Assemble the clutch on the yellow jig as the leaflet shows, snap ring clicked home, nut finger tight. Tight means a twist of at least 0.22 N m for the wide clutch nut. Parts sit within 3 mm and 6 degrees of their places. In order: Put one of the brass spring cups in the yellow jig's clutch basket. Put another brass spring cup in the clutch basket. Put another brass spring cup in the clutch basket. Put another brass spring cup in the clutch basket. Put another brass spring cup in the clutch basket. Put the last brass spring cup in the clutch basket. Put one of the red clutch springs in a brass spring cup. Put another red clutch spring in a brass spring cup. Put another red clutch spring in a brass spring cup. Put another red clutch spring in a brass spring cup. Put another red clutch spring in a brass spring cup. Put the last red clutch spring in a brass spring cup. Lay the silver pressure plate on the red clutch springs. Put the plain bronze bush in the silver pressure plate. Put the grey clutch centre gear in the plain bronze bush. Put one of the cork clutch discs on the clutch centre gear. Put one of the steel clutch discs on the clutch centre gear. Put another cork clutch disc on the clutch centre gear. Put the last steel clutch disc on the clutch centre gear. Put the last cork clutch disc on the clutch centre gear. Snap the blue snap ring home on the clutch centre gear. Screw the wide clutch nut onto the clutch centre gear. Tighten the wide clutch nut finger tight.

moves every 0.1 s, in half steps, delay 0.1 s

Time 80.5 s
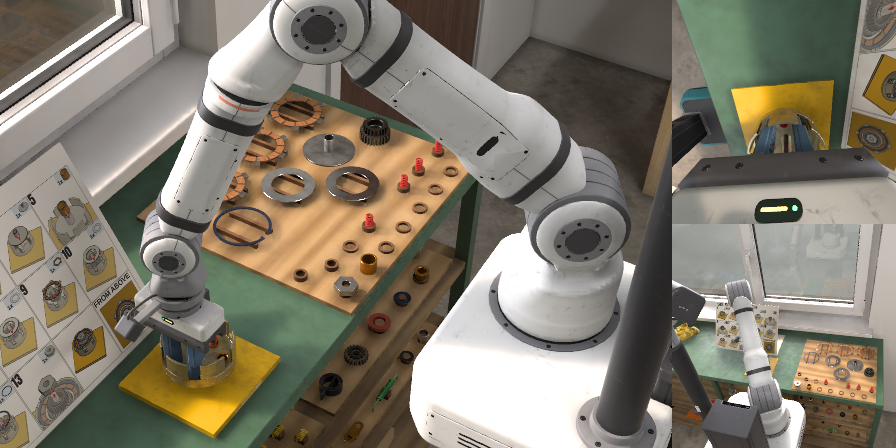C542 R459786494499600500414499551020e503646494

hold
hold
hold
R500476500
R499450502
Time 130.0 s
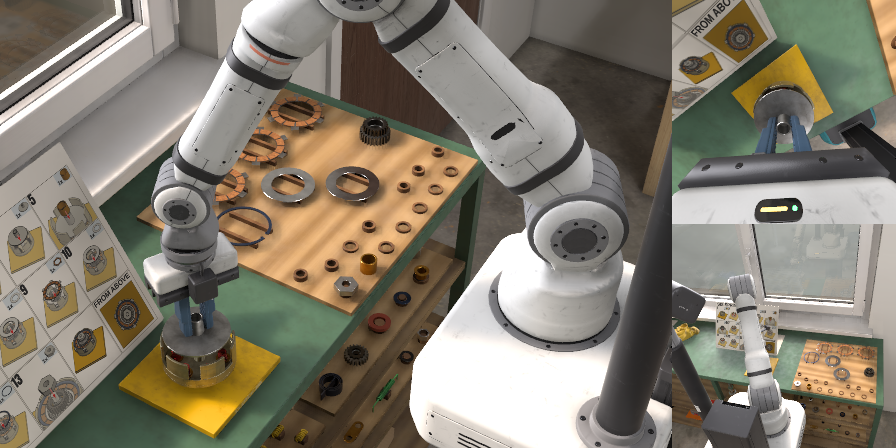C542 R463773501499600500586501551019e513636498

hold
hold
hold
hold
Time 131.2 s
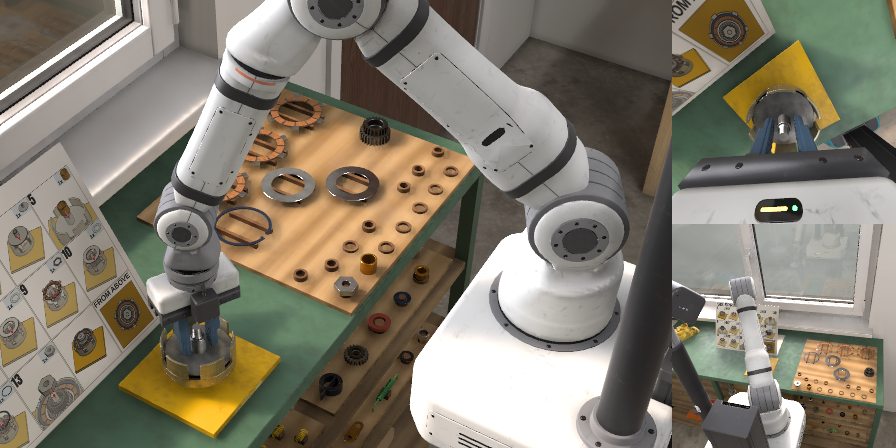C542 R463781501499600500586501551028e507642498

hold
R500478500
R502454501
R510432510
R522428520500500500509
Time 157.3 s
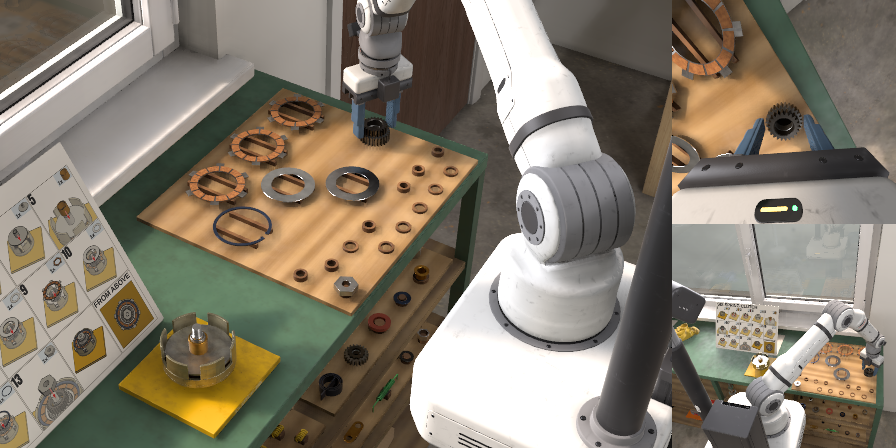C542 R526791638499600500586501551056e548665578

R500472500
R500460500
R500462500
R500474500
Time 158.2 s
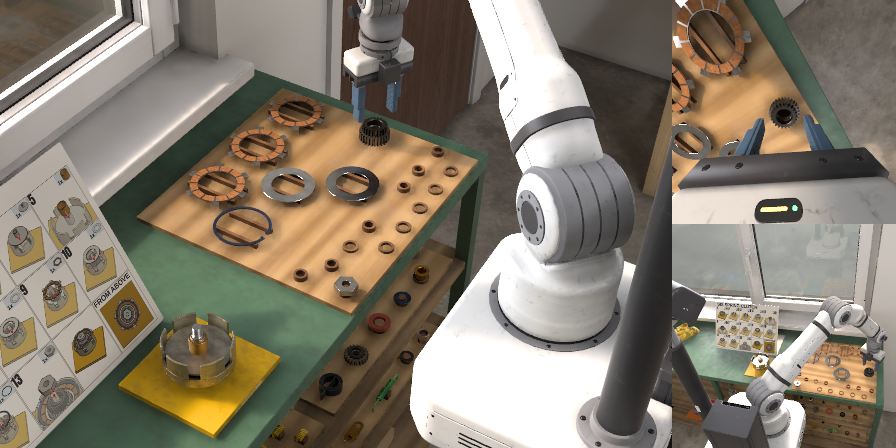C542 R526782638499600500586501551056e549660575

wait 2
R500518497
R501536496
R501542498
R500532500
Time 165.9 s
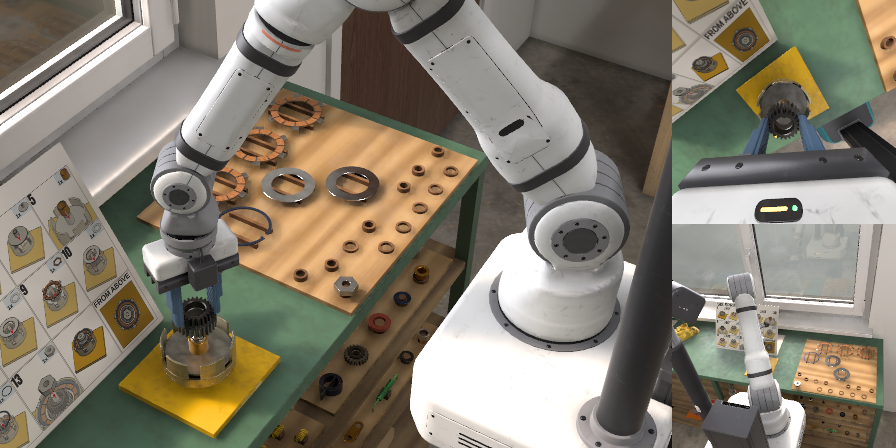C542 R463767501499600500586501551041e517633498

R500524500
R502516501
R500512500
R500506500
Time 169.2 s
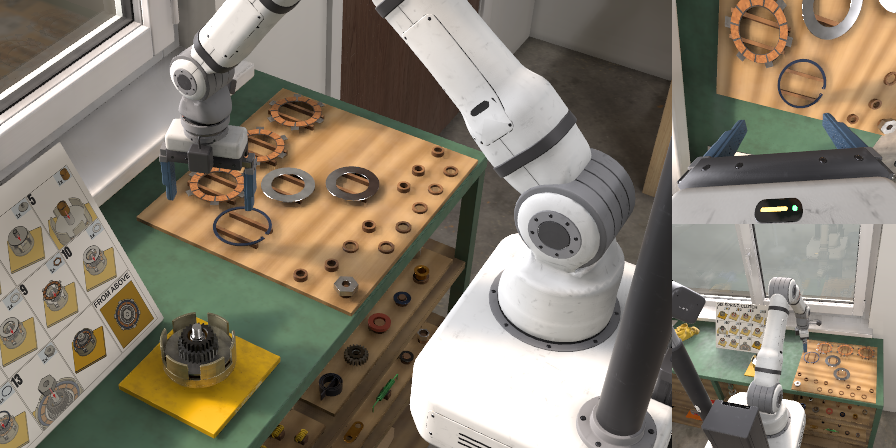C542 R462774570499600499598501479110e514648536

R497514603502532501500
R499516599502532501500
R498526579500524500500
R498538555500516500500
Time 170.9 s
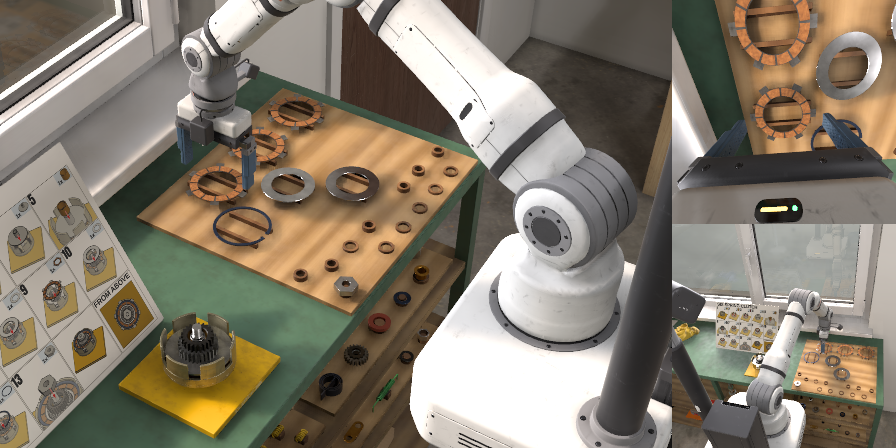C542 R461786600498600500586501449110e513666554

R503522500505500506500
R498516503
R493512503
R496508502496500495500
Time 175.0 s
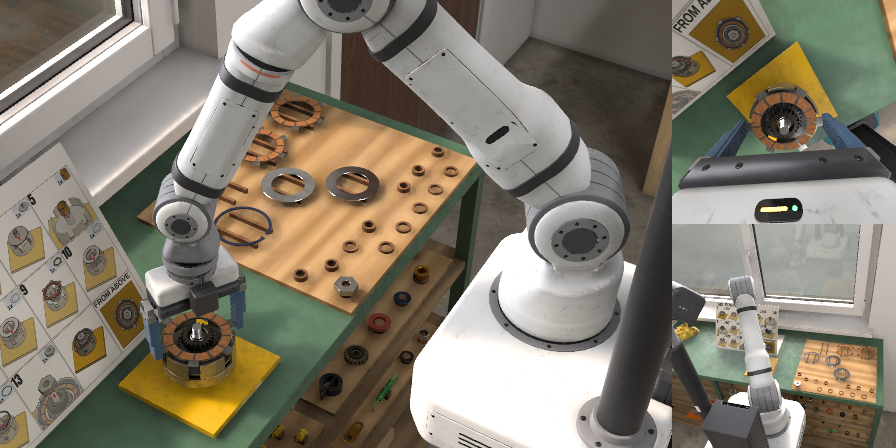C542 R463778501499600500587501550107e510640498

R500510500
R500510500500502500500
R502508501
hold
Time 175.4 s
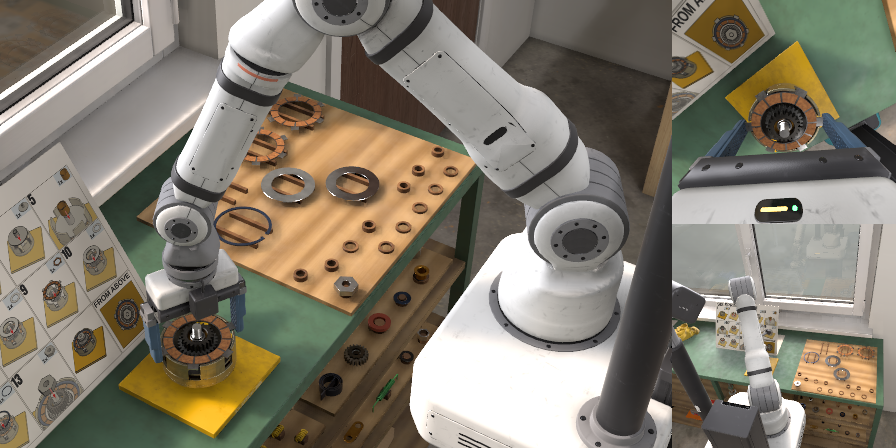C542 R463780501499600500587501549107e509641498

hold
R500500500
hold
R500502500
R501508498
R501516498
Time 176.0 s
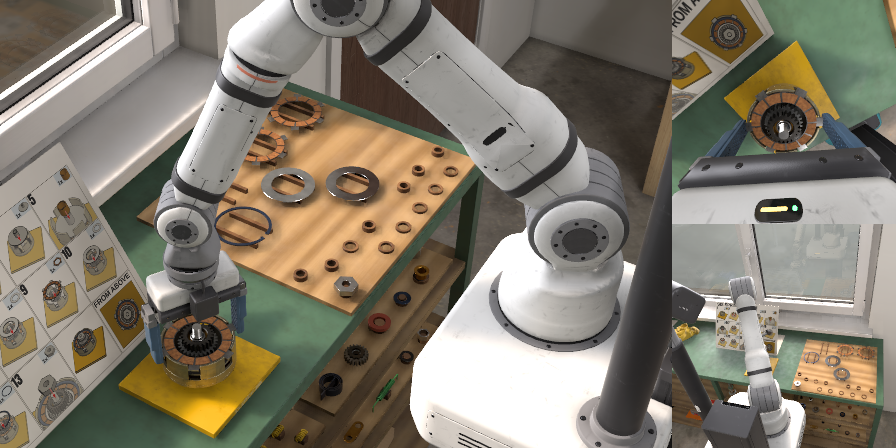C542 R463781501499600500587501549107e508641498

R500518500
R500516500500500500514
R500508500
hold
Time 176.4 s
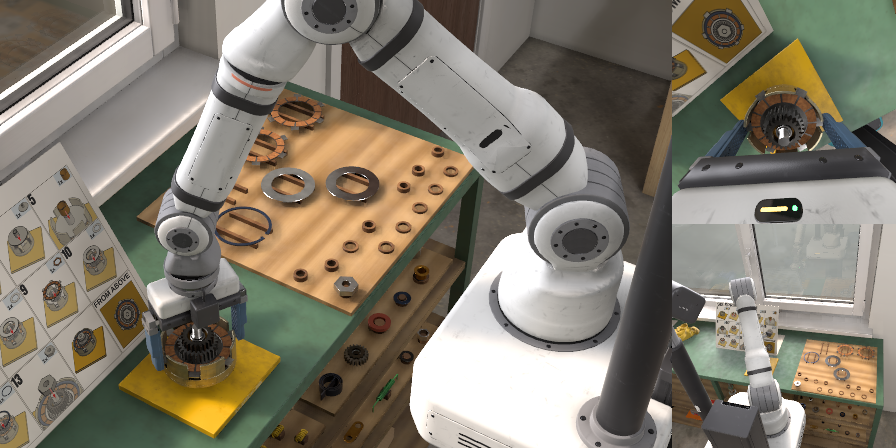C542 R463784501499600500587501549107e506643498

hold
hold
hold
hold
hold
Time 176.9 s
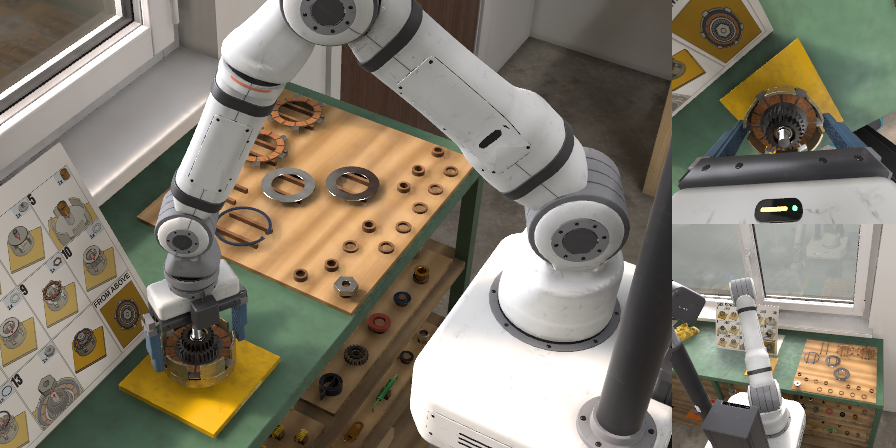C542 R463784501499600500587501549110e506643498

hold
R500478500
R500452500
R501426508
R506416523500498500490
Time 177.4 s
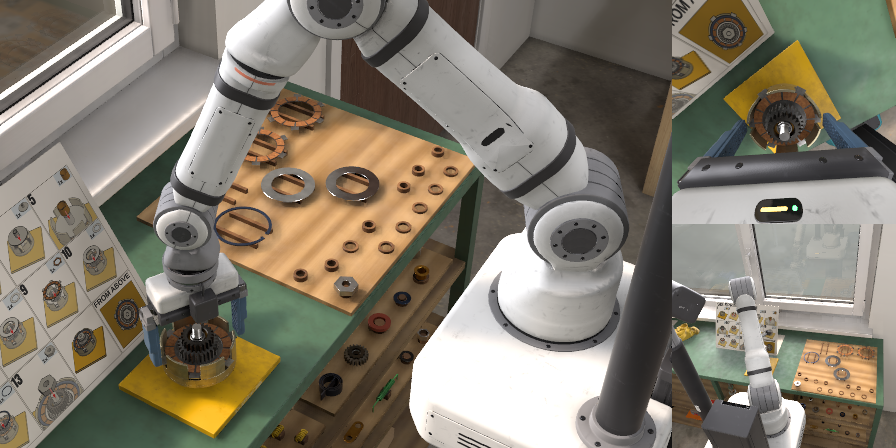C542 R463780501499600500587501549110e509640498

R514444556500496500500
R524482588500494500500
R528506607501494498500
R528508610501494498500
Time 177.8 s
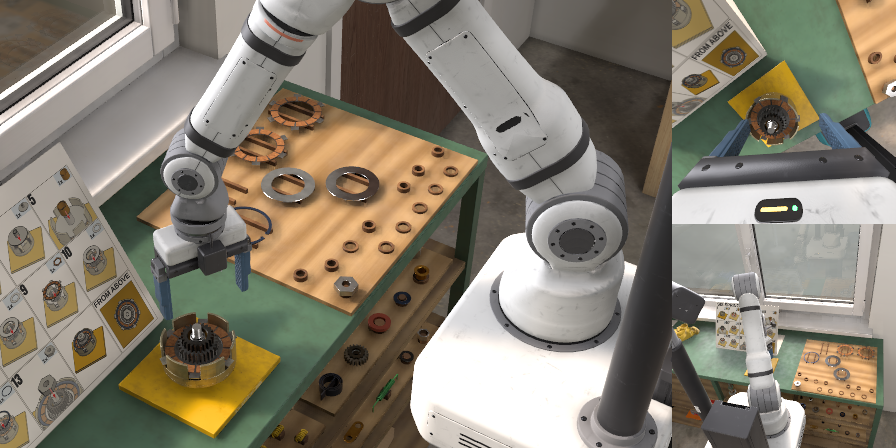C542 R465768509499600500586501551100e518633504

R528508607500494500500
R528508607500494500500
R528512607500494500500
R528512607502494501500
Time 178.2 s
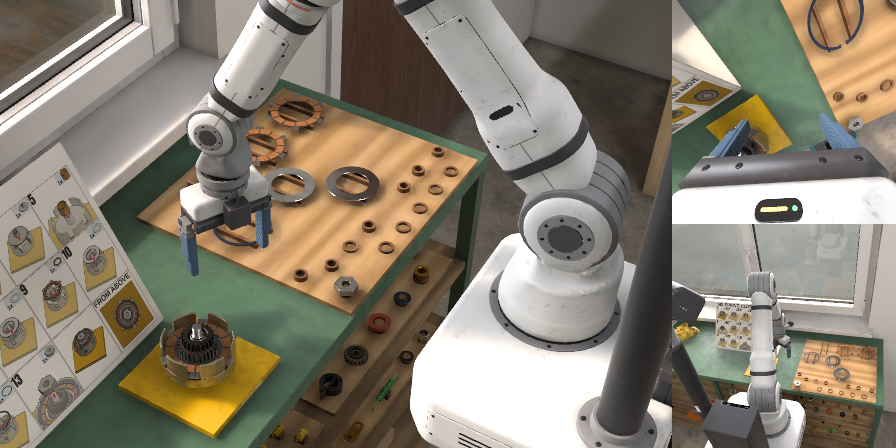C542 R472770535499600499583501555100e520634517

R528512607503494500500
R528512607503494500500
R528514607500494500500
R528514607500496500500
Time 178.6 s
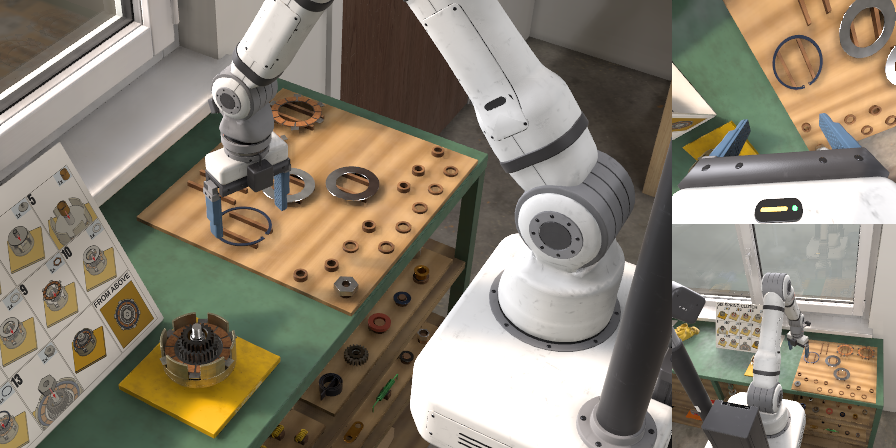C542 R478772558499600500581501559100e522637530

R529514608500496500500
R528512607503494500500
R529512605503494500500
R527516602500494500500
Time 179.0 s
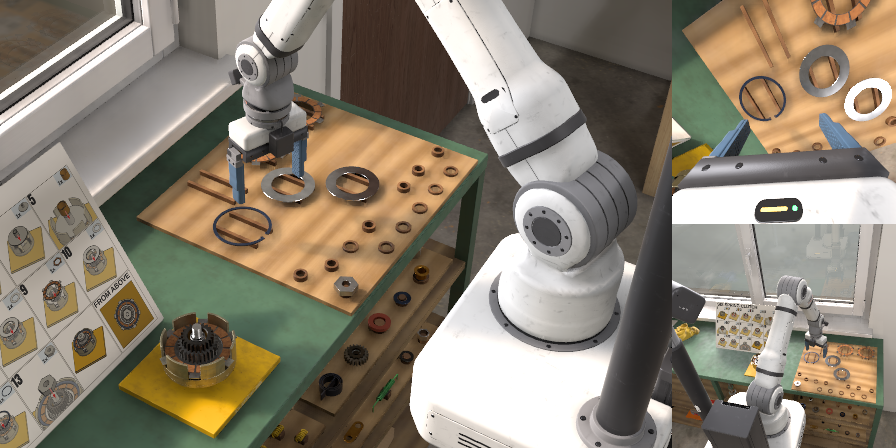C542 R484775581499600500578501562100e525643543

R521526588500494500500
R516536567
R509538536
R505532511
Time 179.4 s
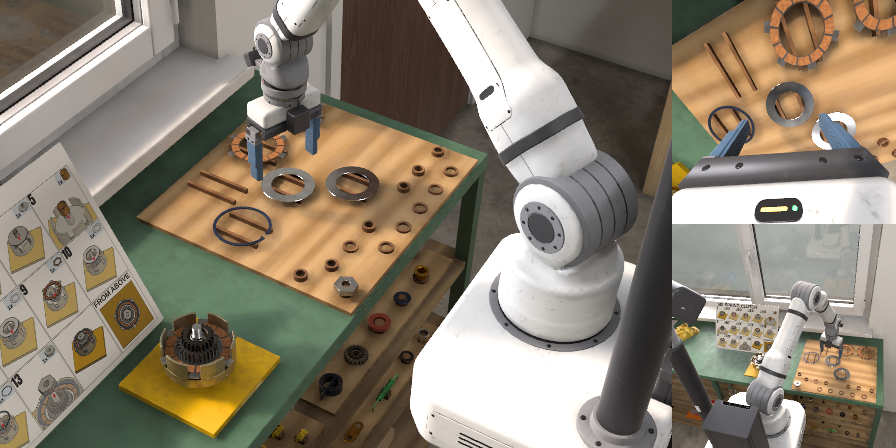C542 R489781600499600499576501565100e527651555

R501520498
R498508499
hold
hold
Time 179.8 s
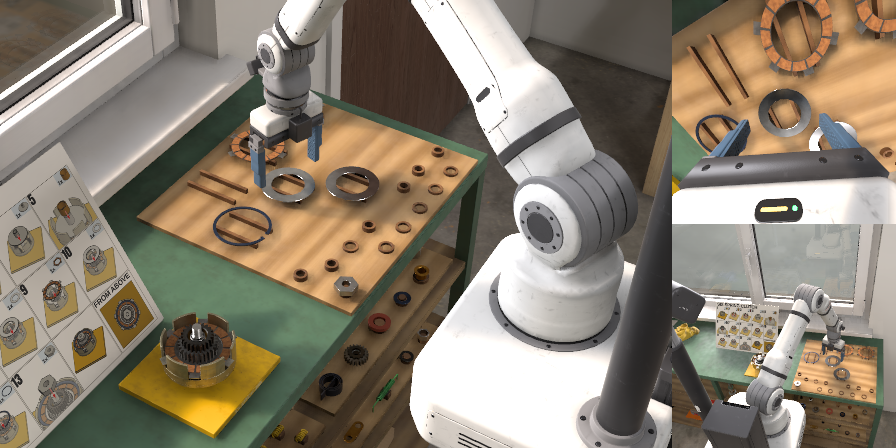C542 R489785601499600500576501565100e526654557

hold
R501512498
R503524500
R502528501
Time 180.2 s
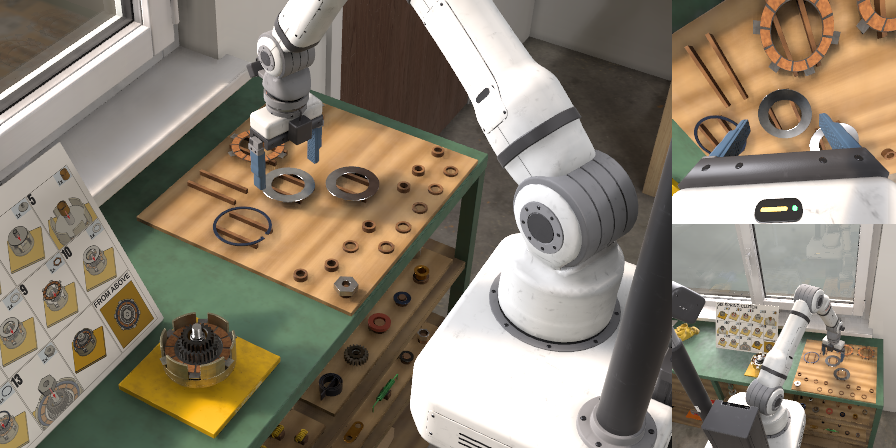C542 R489787601499600500576501565100e526655557

R500524500
R500520500
R500516500
R500508500
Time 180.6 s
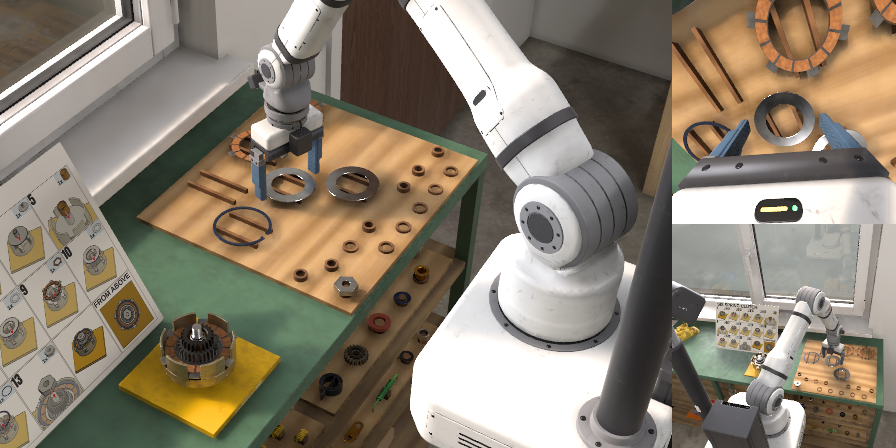C542 R489792601499600500576501565100e524658559

hold
R500500500
R500500500500500500482
hold
hold
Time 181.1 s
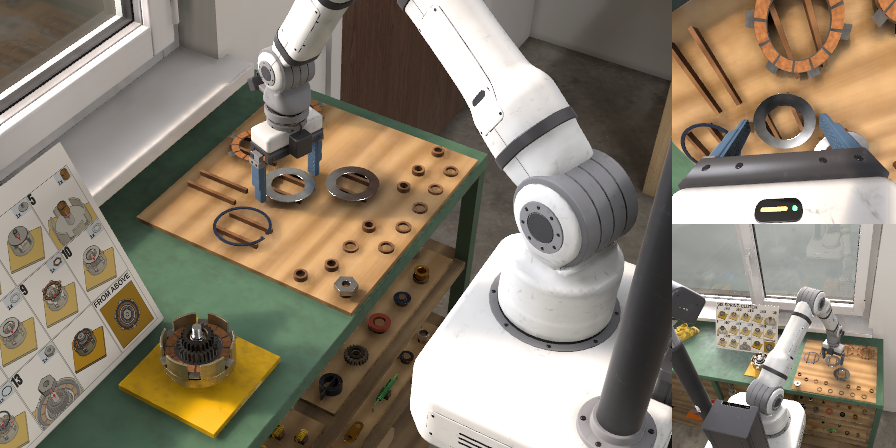C542 R489793601499600500576501565100e524659560

hold
hold
hold
R500500500500500500493
R500500500500500500504
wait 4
R500480500
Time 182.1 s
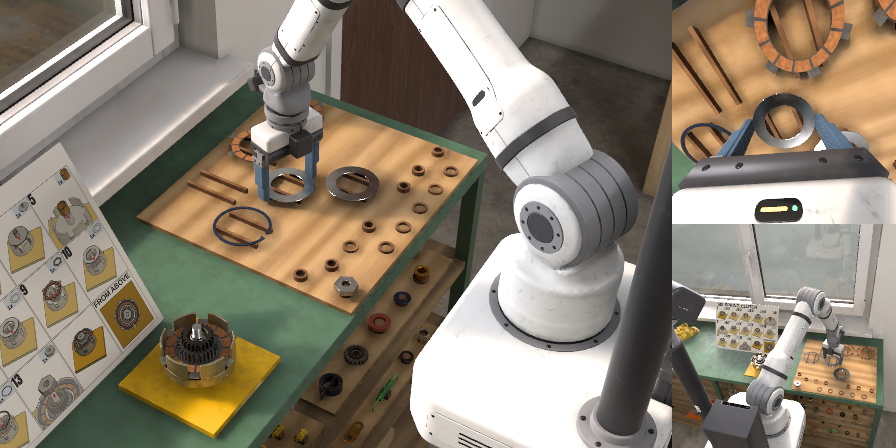C542 R489793601499600500576501565088e524659560

R499460494
R492448465
R482450434
R476460412
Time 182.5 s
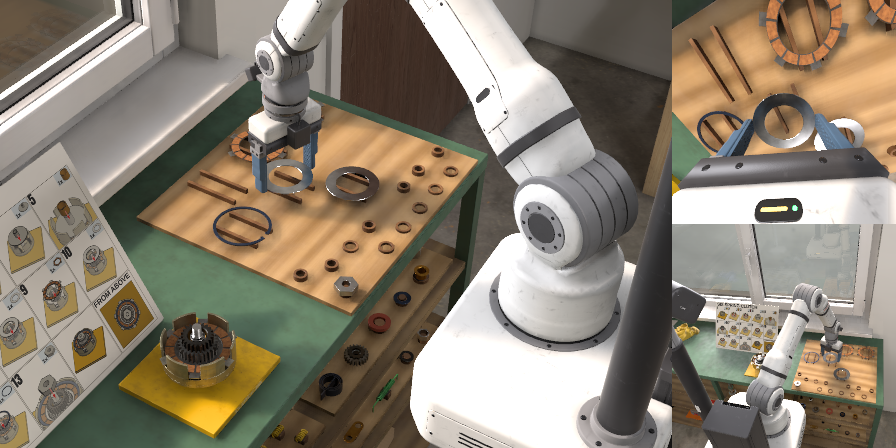C542 R489786598499600500576501565088e525654556

R475472402
R475478400
R474478401
R475478400
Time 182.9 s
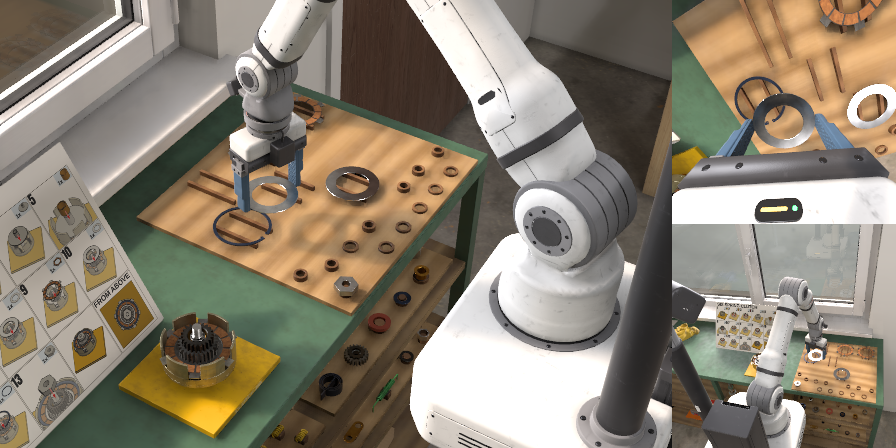C542 R483779576499600500576500565088e523645543

R475478400
R475478400
R474478401
R474480401
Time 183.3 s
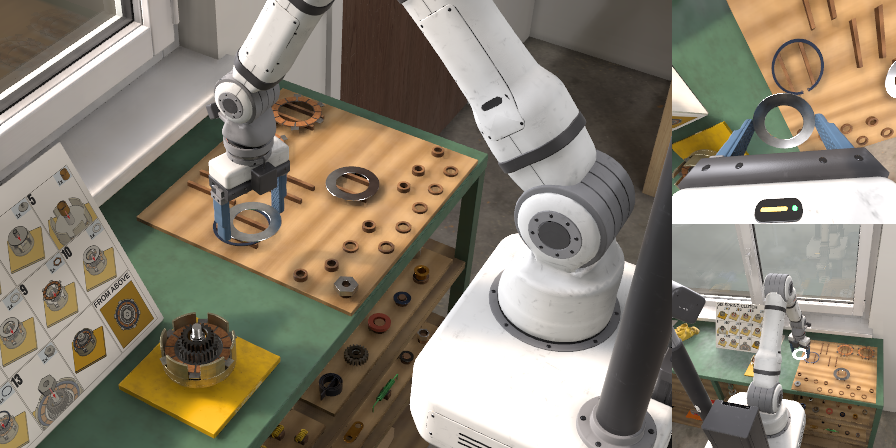C542 R477775554499600500576500565088e521639530

R473480398500500500500
R473482398
R473484398
R474488401
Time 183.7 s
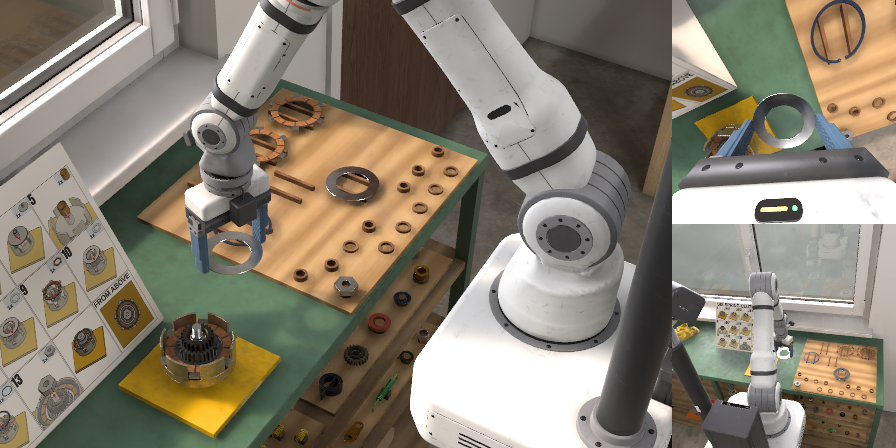C542 R471771533499600501576500565088e519635517

R473492398
R473496398
R474502401
R479518422
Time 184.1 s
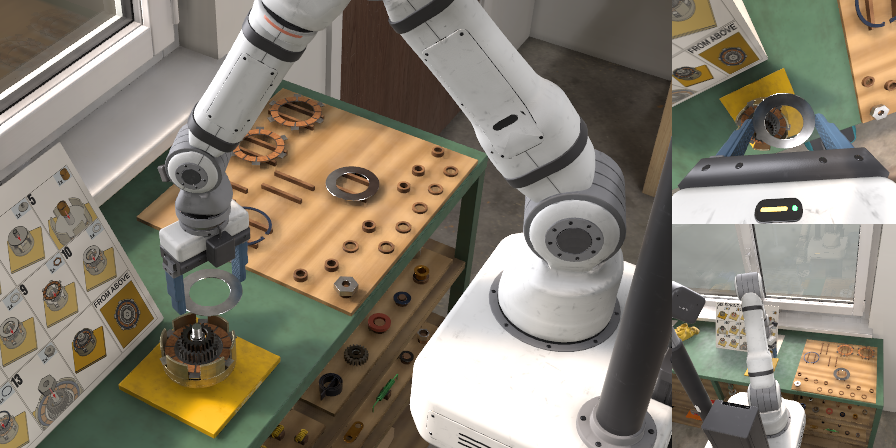C542 R466769514499600501576500565088e517634505

R486534444
R491538472
R497532491
R500516500
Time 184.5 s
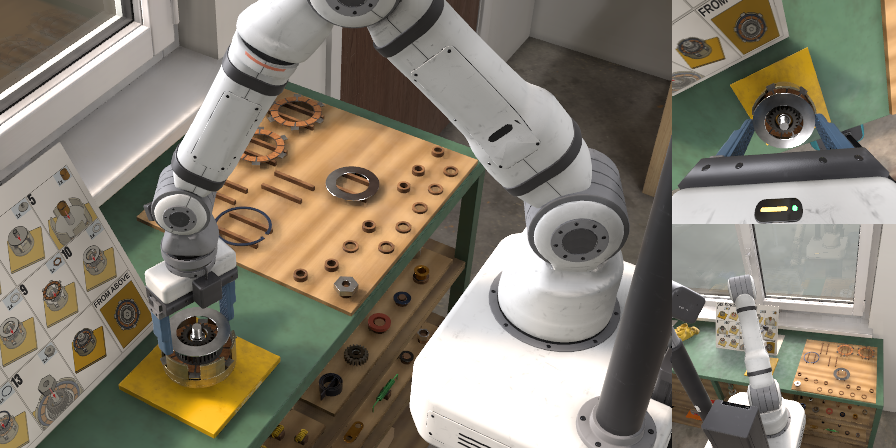C542 R463775501499600500576500565088e512638498

hold
hold
R500500500
hold
hold
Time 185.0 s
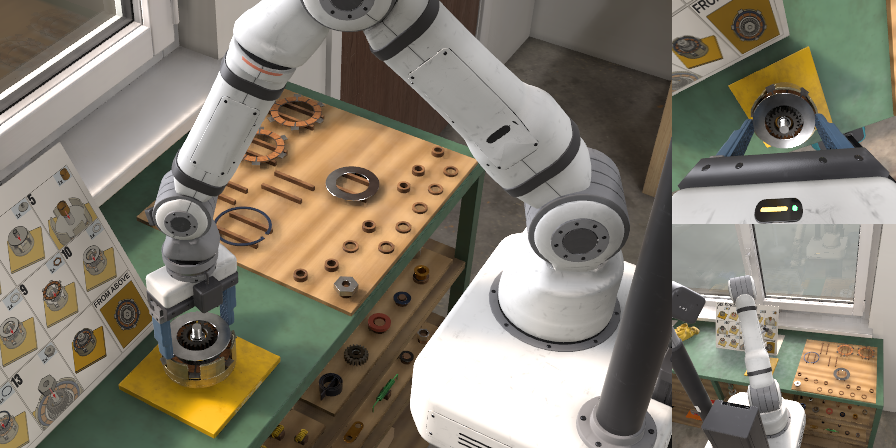C542 R463777501499600500576501565088e510639498

R502502501
R502504501500500500522
hold
hold
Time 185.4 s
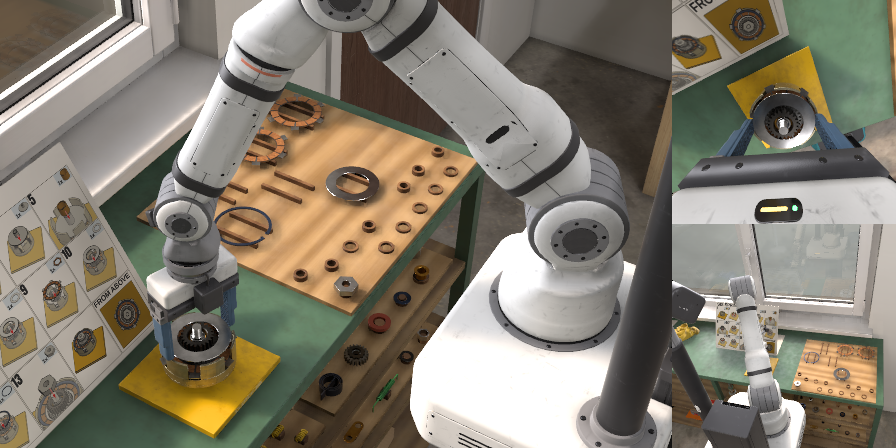C542 R463778501499600500576501565088e510639498

hold
hold
hold
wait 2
R500476500
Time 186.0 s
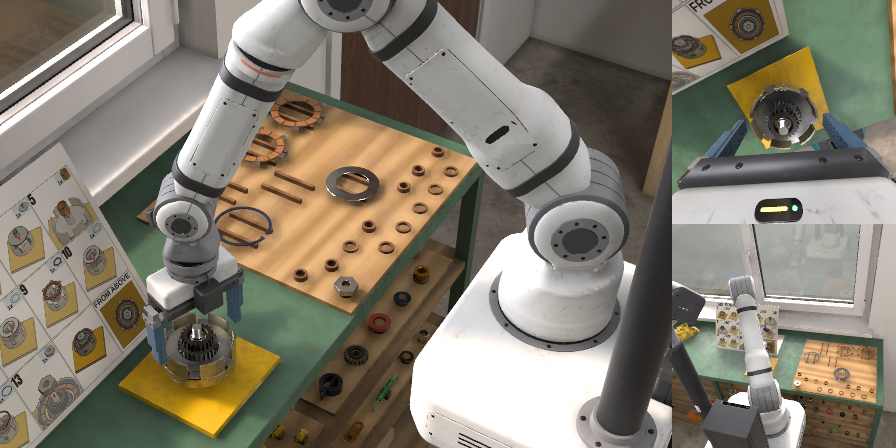C542 R463778501499600500576501565110e510639498

R499454504
R505450535
R508462569500502500500
R509482596500504500500
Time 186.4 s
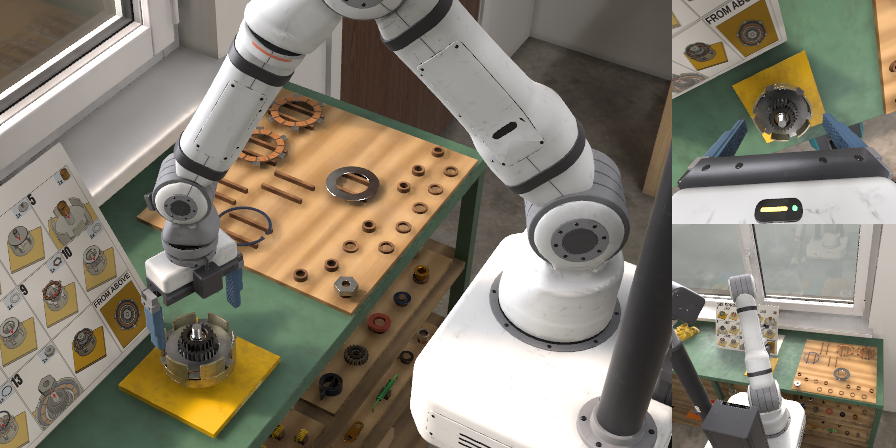C542 R463771504499600500576501565110e515635500

R511498607500506500500
R513508614501506498500
R513508614501504498500
R513508614500504500500
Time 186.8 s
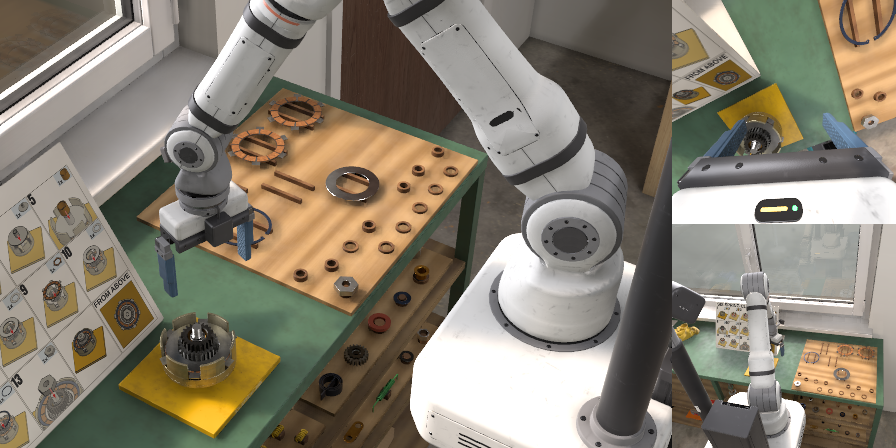C542 R465769526499600500578501562110e517635511

R512508613502506501500
R512510613502506501500
R512510613
R514510612501504498500
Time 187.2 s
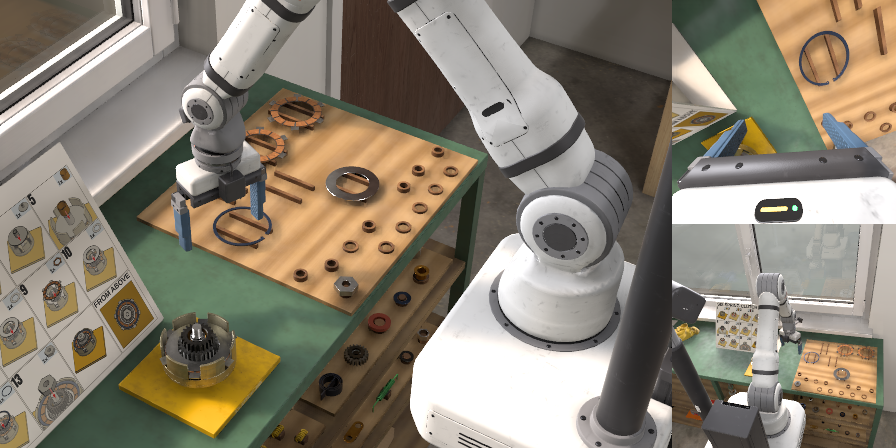C542 R468771547499600500580501559110e518638525

R512510613501506498500
R512510613500506500500
R512510613502506501500
R512510613502506501500
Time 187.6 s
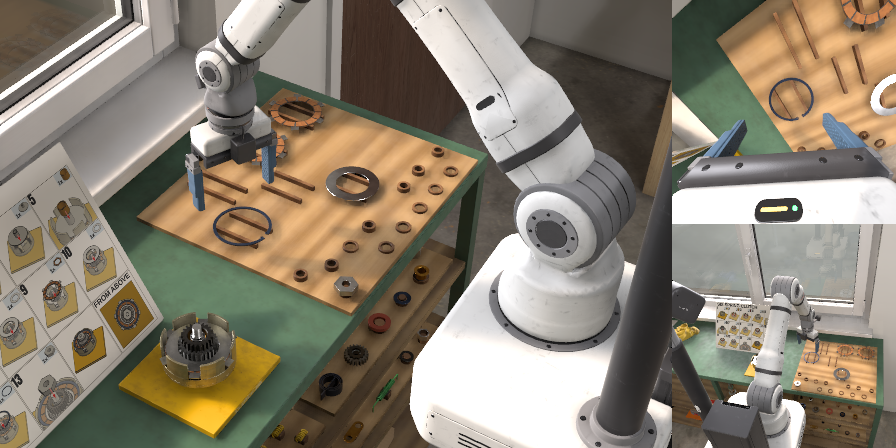C542 R471773574499600499583501556110e519644538

R513510611
R512510613500504500500
R512510613502506501500
R512510613503506500500
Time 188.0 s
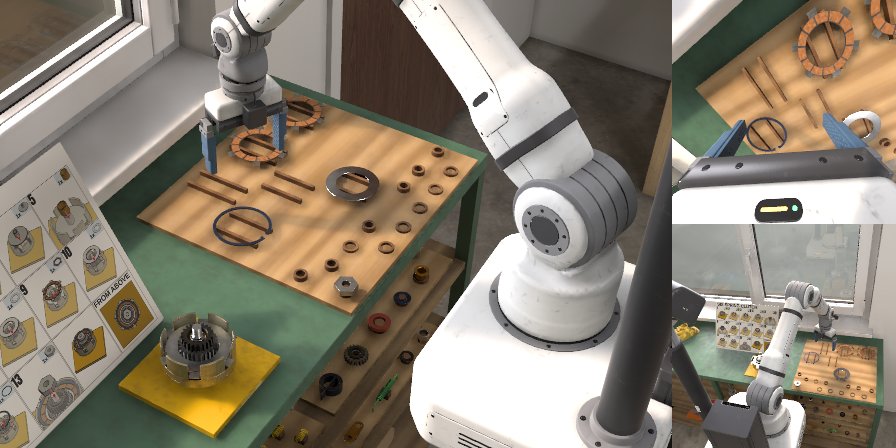C542 R473775599499600499584501553110e521653551

R512512608501504498500
R511524593500504500500
R509536572502504501500
R504538539
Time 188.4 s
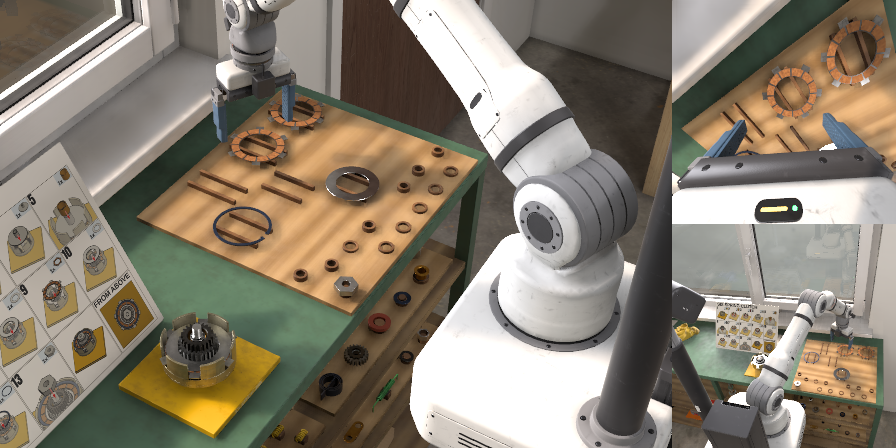C542 R476778621499600499586501550110e523665563

R502534514
R500520500
hold
R498500499
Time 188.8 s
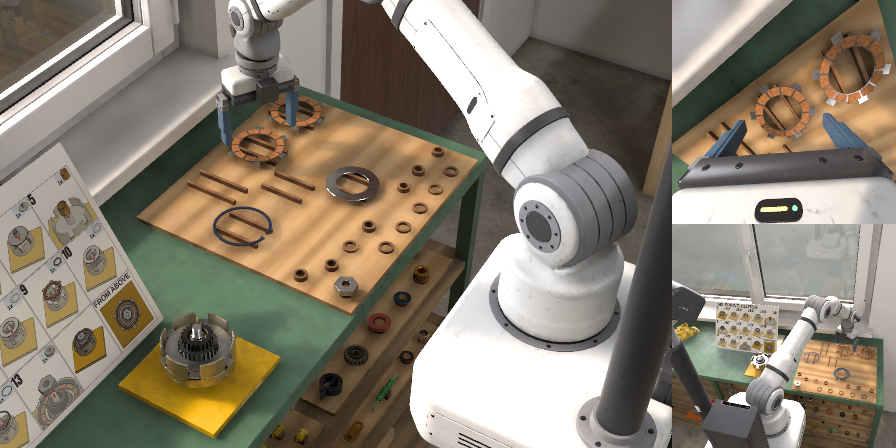C542 R477785627499600500587501549110e522672567

hold
R500500500
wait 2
R500512500498500503500
R500524503494500508500
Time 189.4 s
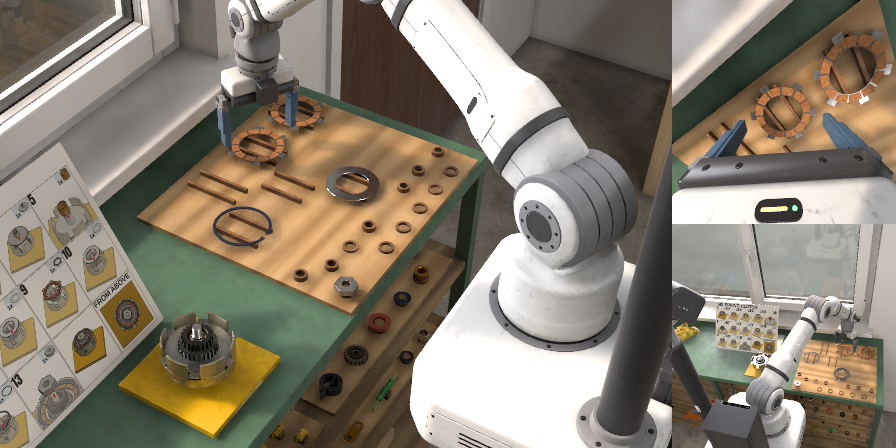C542 R477785627499600500587501549110e522672567

R500528503494502508500
R500522503497502508500
R497516498
R495510497
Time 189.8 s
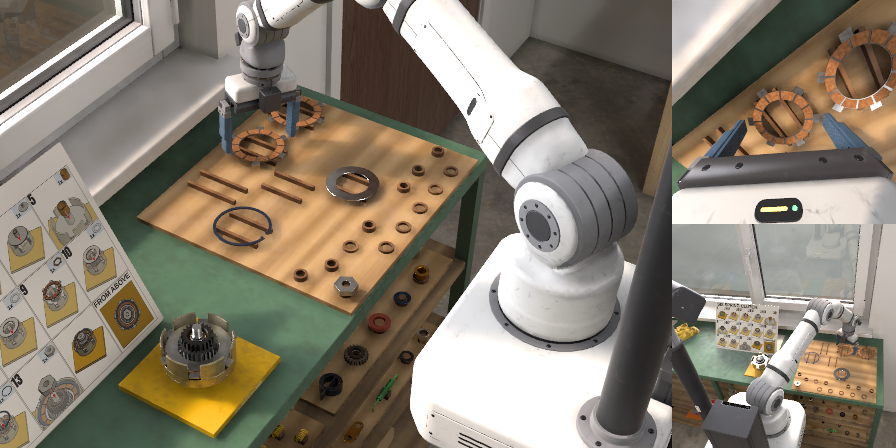C542 R476790627494600497587507549110e523675569

R495510497502500494500
R498510499506500487500
hold
R500502500502500497500
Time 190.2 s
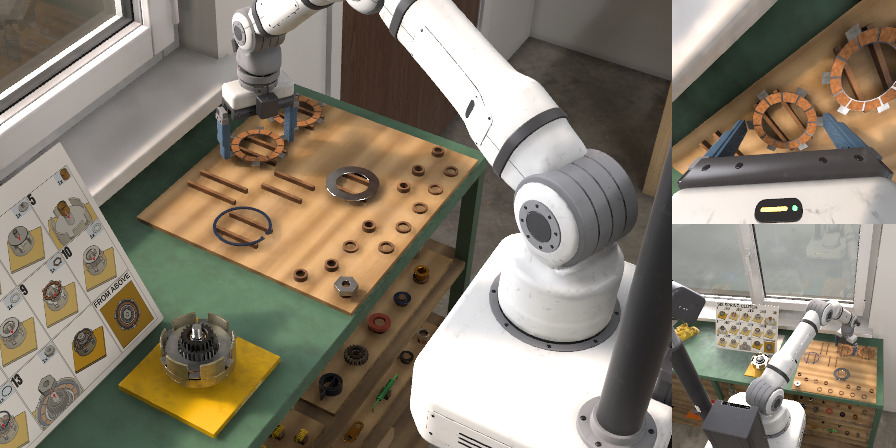C542 R476793627497600499587503549110e521677569

hold
R500500500500500500492
hold
hold
